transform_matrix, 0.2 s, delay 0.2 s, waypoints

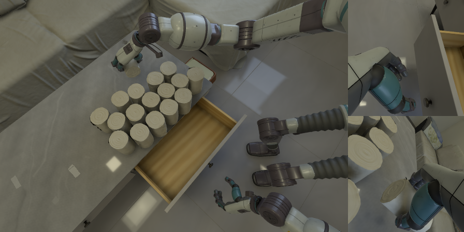R 826 -441 598, 16 -34 -93, 91 41 0, 68, tips 22 14 154, 30 103 155, 6 103 154. L 408 147 401, 22 -69 -70, -55 -68 50, 60, tips 21 -17 153, 30 -98 154, 6 -98 154. Camera 604 155 1317, 2 -39 -92, -100 4 -4
right matrix: -0.377 0.912 0.159 0.826 0.845 0.409 -0.344 -0.441 -0.379 0.004 -0.925 0.598; gripper: 0.068; thumb: 0.022 0.014 0.154; index: 0.030 0.103 0.155; middle: 0.006 0.103 0.154
left matrix: 0.809 -0.546 0.216 0.408 -0.273 -0.675 -0.685 0.147 0.520 0.496 -0.696 0.401; gripper: 0.060; thumb: 0.021 -0.017 0.153; index: 0.030 -0.098 0.154; middle: 0.006 -0.098 0.154

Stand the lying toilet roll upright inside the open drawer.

right matrix: -0.373 0.913 0.165 0.838 0.843 0.408 -0.351 -0.411 -0.388 0.008 -0.922 0.648; gripper: 0.053; thumb: 0.024 0.048 0.148; index: 0.030 0.083 0.152; middle: 0.006 0.088 0.151
left matrix: 0.809 -0.547 0.215 0.407 -0.273 -0.673 -0.687 0.147 0.520 0.498 -0.694 0.401; gripper: 0.061; thumb: 0.022 -0.018 0.152
